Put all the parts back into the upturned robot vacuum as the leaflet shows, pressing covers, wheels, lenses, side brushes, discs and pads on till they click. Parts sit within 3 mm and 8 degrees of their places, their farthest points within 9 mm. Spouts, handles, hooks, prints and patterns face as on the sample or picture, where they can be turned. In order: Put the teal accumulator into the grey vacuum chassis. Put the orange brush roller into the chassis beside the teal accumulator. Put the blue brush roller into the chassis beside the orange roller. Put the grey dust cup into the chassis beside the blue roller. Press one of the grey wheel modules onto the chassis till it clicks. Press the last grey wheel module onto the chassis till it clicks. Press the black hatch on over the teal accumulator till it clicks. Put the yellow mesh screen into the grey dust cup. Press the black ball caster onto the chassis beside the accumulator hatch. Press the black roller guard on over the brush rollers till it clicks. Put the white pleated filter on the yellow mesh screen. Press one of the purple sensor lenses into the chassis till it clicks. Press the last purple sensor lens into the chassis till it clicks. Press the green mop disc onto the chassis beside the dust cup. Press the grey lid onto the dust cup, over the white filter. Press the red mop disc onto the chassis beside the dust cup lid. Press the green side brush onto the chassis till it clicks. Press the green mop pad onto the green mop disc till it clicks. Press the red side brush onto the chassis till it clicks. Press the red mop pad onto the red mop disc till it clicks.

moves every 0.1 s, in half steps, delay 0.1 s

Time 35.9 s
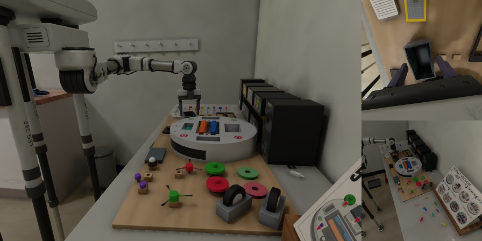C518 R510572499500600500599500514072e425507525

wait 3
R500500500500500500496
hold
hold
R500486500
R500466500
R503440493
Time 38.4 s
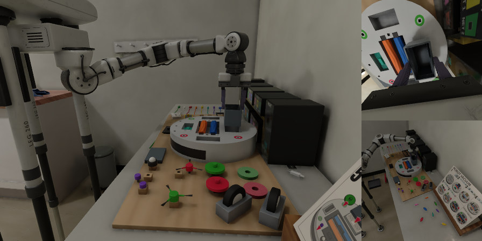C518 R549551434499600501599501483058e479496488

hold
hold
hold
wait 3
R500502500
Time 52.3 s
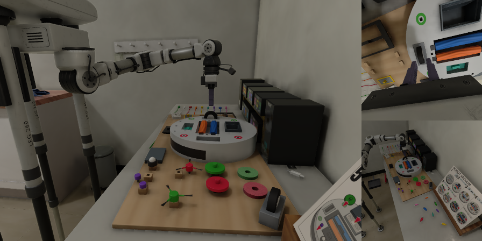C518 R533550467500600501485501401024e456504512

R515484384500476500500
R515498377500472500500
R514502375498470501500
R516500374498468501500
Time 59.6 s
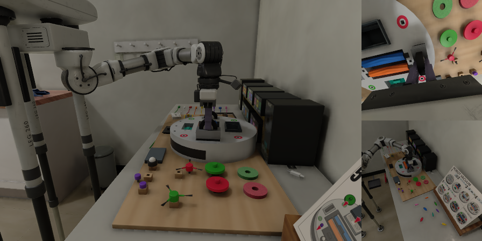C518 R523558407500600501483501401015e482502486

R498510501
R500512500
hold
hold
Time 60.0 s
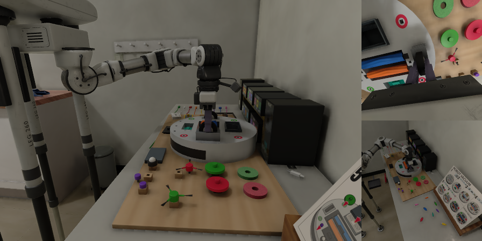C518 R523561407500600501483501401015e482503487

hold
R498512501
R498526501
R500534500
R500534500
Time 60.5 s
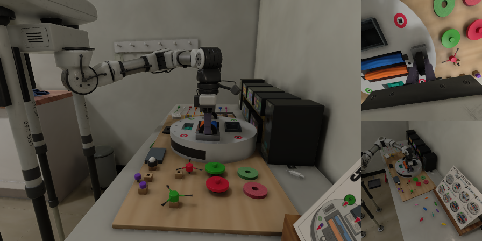C518 R523563407500600501483501401015e482504487

R500534500
R500540500
R500546500
R500540500
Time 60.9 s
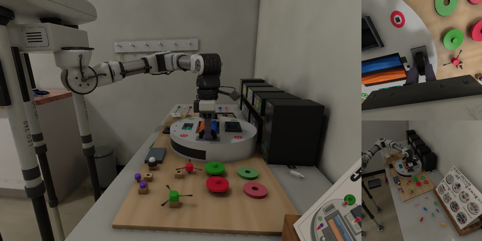C518 R523567407501600500483501401016e482506487

R500542500
hold
hold
R500522500
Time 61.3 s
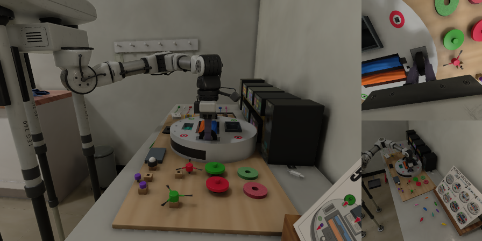C518 R523567407501600500483500401015e483506487

R500506500501500502510
R500502500501500502509
R500500500
hold
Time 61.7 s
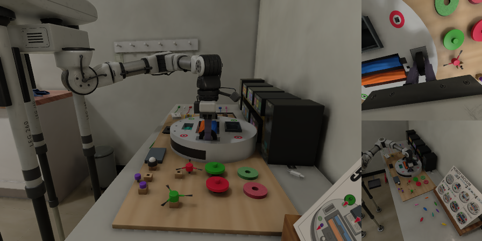C518 R523568407501600500483500401018e482506487

R500500500
hold
R500496500
R500478500
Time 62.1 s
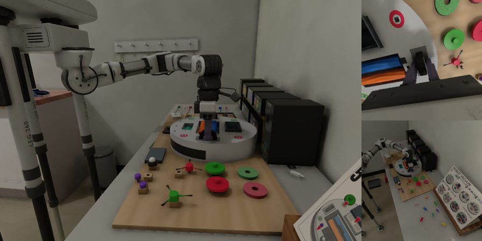C518 R523568407500600501483501401024e483506487

R500454500
R499424503500498500500
R493404509500494500503
R481406535500476500500
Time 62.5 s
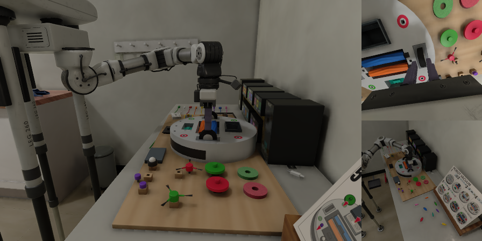C518 R523556408500600501484501401024e482501486

R466426564500456500500
R453458589498438501500
R445484603498428501503
R442498606501420502500
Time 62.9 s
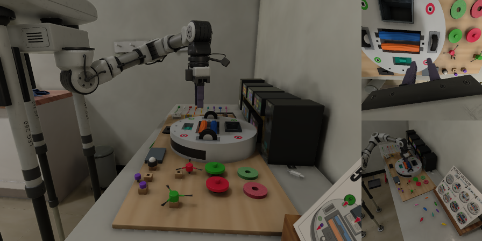C518 R515542422500600500519500402027e471493496

R444502605501416502500
R444502605500414500500
R444502605500416500500
R444508605501418502500
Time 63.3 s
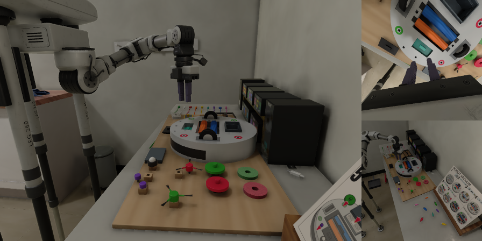C518 R503542444501600500571500430027e449489512

R444518605499424503500
R446534602500434500500
R450552592500446500500
R459578576501468502500
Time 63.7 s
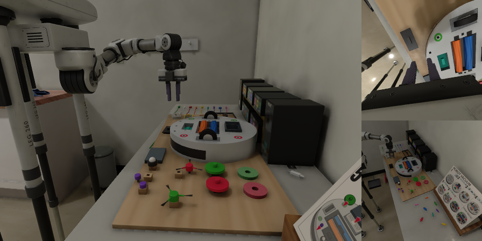C518 R491548465500600500597500475027e424489521

R469596558501488502500
R480600537
R489592521
R495568508
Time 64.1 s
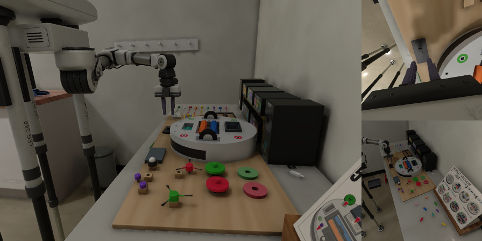C518 R485567476500600500599500485027e411499525

R499542503
R500520500
hold
hold
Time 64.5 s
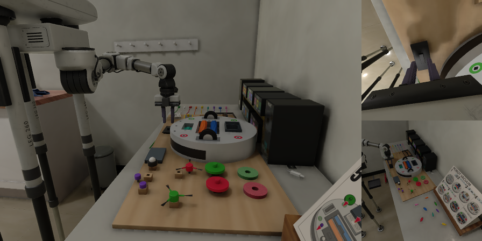C518 R485575476500600500599500484027e411504526

hold
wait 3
R503512501
R503524501
R502528499
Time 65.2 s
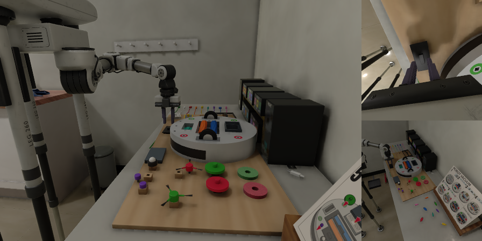C518 R485577477500600500599500484027e411504526

R500524500
R500522500
R500518500
R500510500
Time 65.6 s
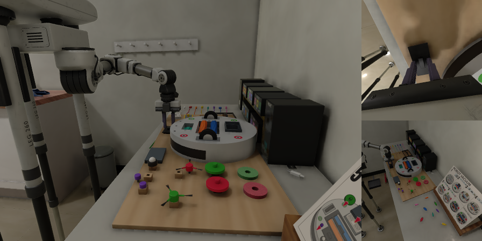C518 R485582476500600500599500484027e412507526

hold
hold
R500500500500500500473
hold
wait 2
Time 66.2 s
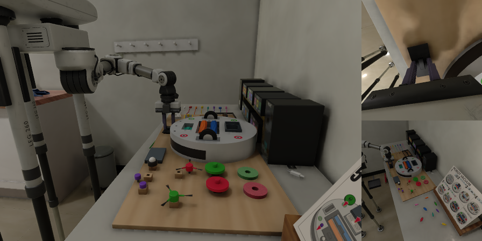C518 R485582477500600500599500484022e412507526

hold
hold
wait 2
R500486500
R501470497
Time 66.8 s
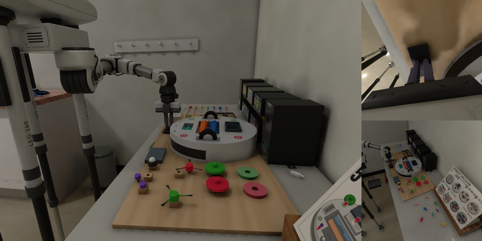C518 R485582477500600500599500484011e412507526

R502448496
R506432490
R515418475
R528412453
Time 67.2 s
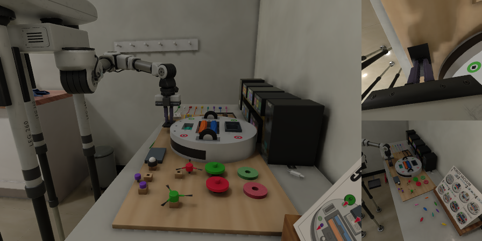C518 R485572476500600500599500485011e412502525

R542430431500502500500
R555456412
R562480400
R561496399
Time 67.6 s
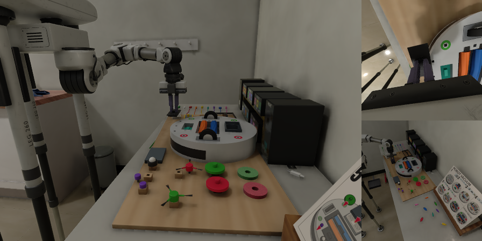C518 R494558462500600501599500484011e427494521

R555512409
R544522425
R527528456
R510528482
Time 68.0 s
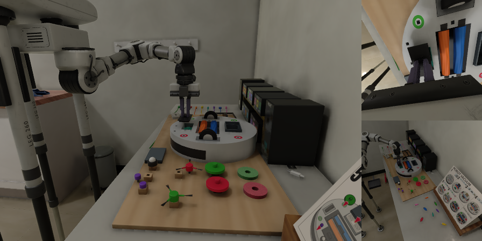C518 R505559444500600501599501484011e450492513

R501518497
hold
hold
hold
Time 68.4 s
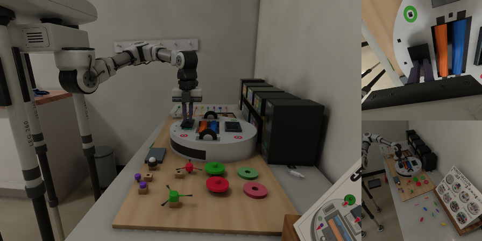C518 R507563441500600500599500484011e453494511

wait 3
R500502500
R500506500
R500510500
R500512500
R500512500
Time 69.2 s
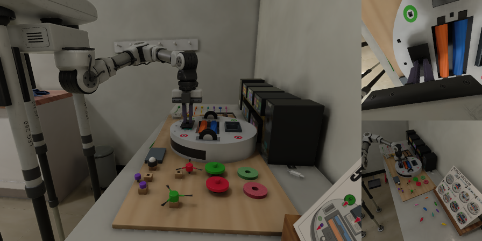C518 R507564441500600500599500484011e453494512

R500510500
R500514500
R500520500
R500530500
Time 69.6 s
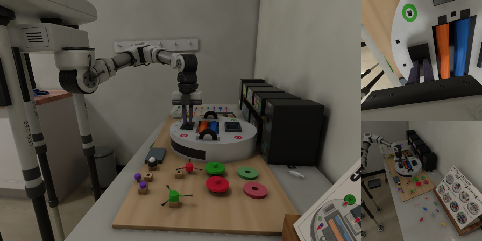C518 R507566441500600500599500484011e453495512

R500538500
hold
R500538500
hold
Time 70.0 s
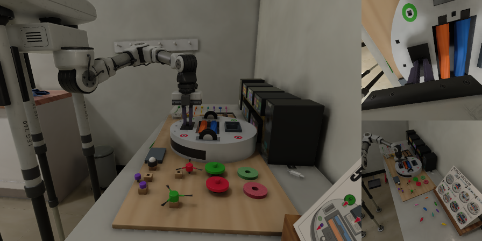C518 R507566441501600500599499484011e453496512

hold
R500520500
R500504500501502502510
R500502500501502502509
R500500500
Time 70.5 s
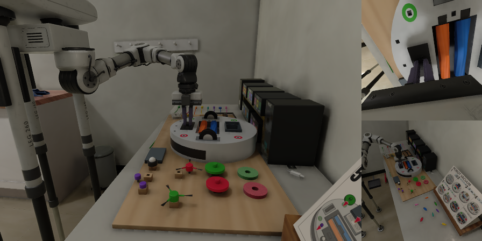C518 R507566441500600501599500483011e453495512

R500500500500500500500
R500496500
R499478503
R500462512
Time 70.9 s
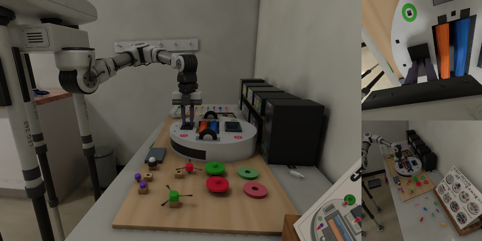C518 R507566441500600501599500483020e453495512

R502468550
R503484591500498500508
R507496617500496500500
R505500622500496500500
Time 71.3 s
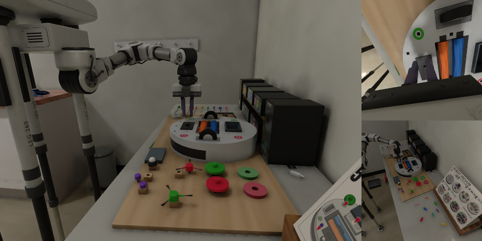C518 R507560454500600501599500484020e445493515

R505502625501496502500
R505500625501496502500
R505500625500494500500
R504500623500494500500
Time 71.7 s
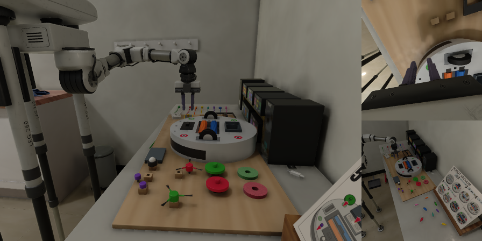C518 R508560480499600500599501487028e431496521

R504500623500494500500
R506500624
R506502624502496499500
R505502625502496499500
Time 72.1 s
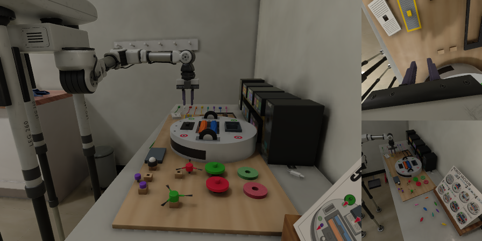C518 R509560506500600499600500490028e422499524

R504510621
R504522612501498502500
R504552577
R504576537
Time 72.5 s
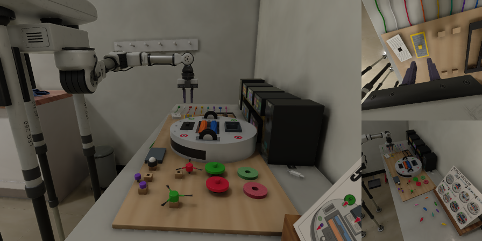C518 R509563531499600499600501493028e420503525

R503570510502500499500
R501546502
R499522498
hold
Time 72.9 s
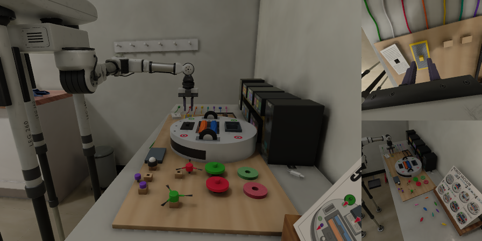C518 R509576533499600500600501493028e421509526

hold
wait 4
R501512502
R501524502
R500528500
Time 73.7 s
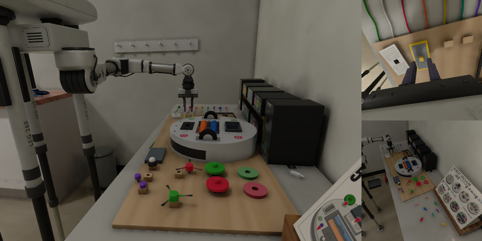C518 R509577533499600500600501493028e421510526

R498526501
R498522501
R500518500
hold
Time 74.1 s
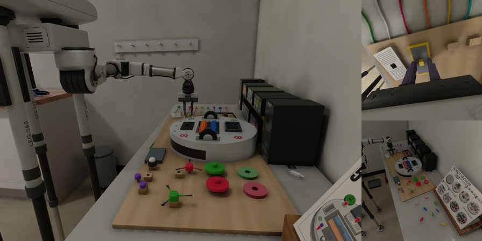C518 R509582534499600500600501493028e421513526

hold
R500500500500500500481
hold
hold
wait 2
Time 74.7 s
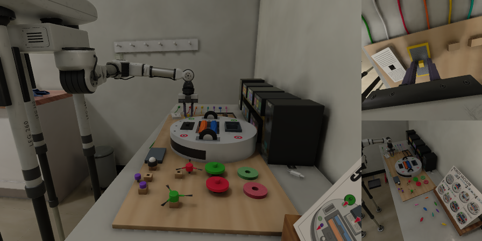C518 R509584533499600500600501493028e421513526

hold
hold
hold
R500486500
R500468500
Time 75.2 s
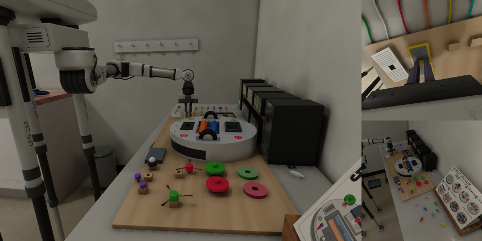C518 R509584533499600500600501493012e421513526

R502446496
R505430488
R511414468500502500500
R521408446
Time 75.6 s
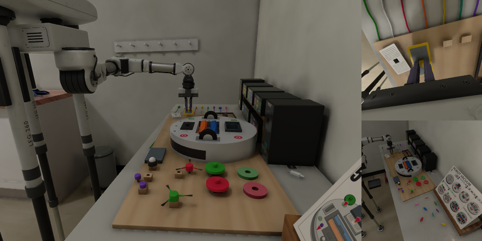C518 R509573532499600500600501493012e421508526

R532422421500502500500
R539446405500502500500
R543470393498504501500
R545486387498504501500
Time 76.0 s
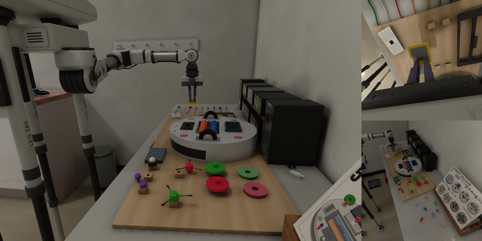C518 R516557518500600501600500491012e427499523

R545496385500504500500
R545500385500504500500
R545500385499504498500
R545500385499504498500
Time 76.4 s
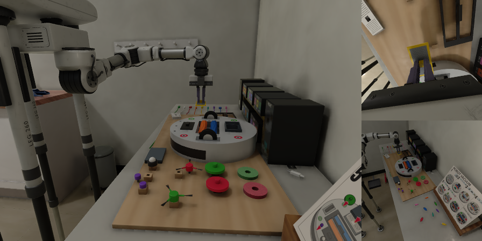C518 R525556494499600501599501488012e440497519

R545500387
R545502387500504500500
R546500386
R545500385500504500500
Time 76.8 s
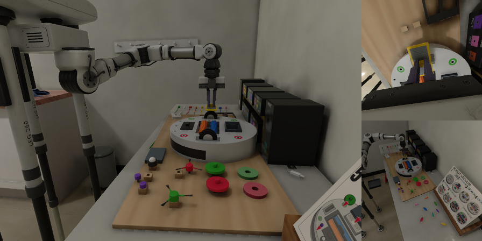C518 R535556470499600501599501486012e456496510

R544500386
R543504388499502498500
R540512399
R535522414
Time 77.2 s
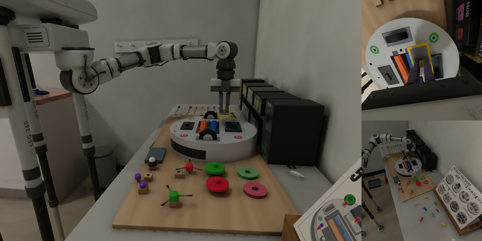C518 R546556443499600501599501484012e475497494

R520528448
R508528479
R502518499
hold
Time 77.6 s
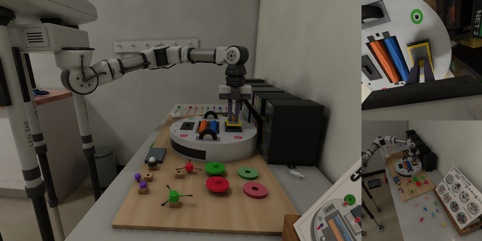C518 R550561434500600501599500484012e480499489

hold
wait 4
R499502498
R499506498
R500510500
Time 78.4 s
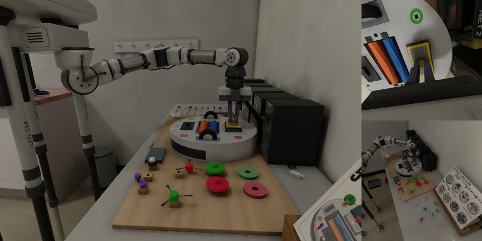C518 R550562434500600500599500484012e479500489

R500512500
R500508500
hold
hold
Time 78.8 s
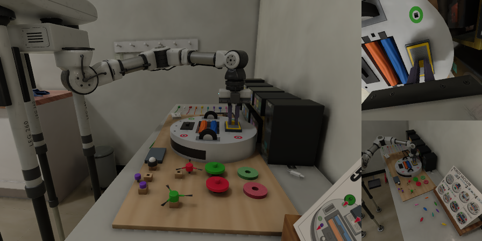C518 R550564434500600500599500484012e480501489

R500506500
R500512500
R500512500
R500508500500502500510
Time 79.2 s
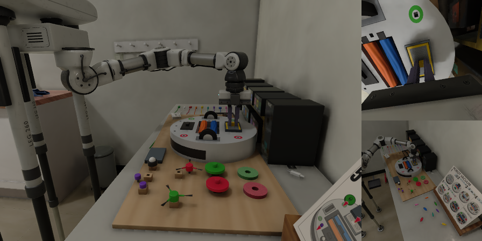C518 R550566434500600500599500484012e480501489

R500504500500502500509
R500502500500500500500
hold
hold
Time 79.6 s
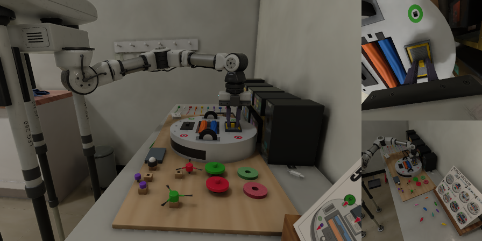C518 R550567434500600500599500483021e480502489

hold
R500496500
R500476500
R493456497
R463450478500506500500
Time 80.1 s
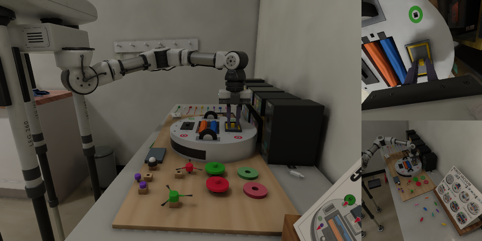C518 R550563434500600500599500483021e480501489

R428460457500512500525
R404478441500518500500
R394492435500524500500
R390500433501526502500
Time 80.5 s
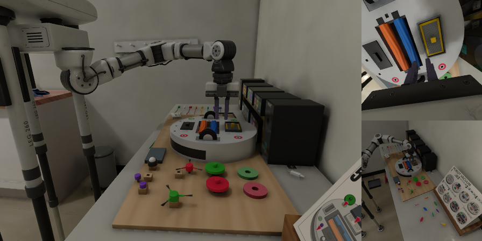C518 R534556425500600500596500474021e476495492

R390502433501528502500
R389502431499528503500
R387500432498530501500
R387500432498528501500
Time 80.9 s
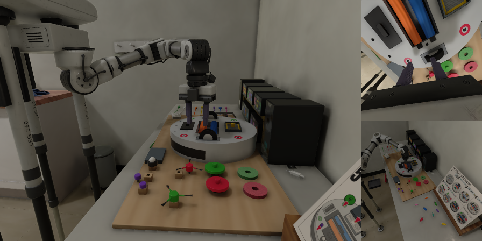C518 R512556410500600501589500455046e475493492

R389502431498526501500
R390508433501522502500
R395518437501520502500
R417544450
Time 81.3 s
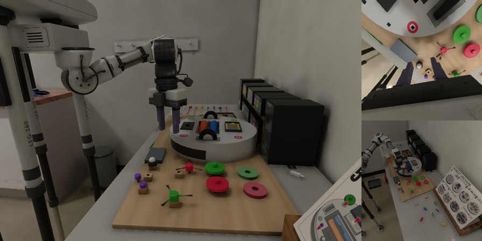C518 R489558396501600501580500440046e479490486

R444566464498504501500
R473564481498502501500
R490544494
R497522499
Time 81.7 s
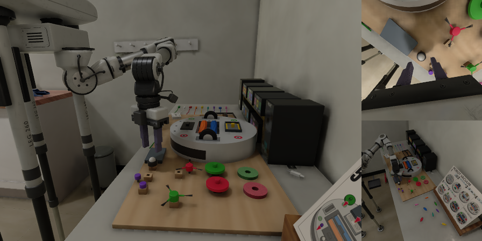C518 R479569390500600501577500436046e485493477

hold
hold
hold
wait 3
R500516500
